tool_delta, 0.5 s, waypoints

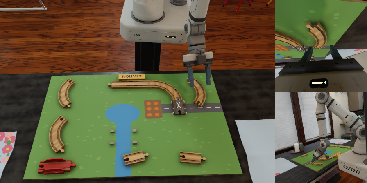R 257 772 760, 12 76 -64, 98 0 19, 59. Camera 828, 0 74 68, 100 0 0

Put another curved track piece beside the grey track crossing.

R504504505502497502500
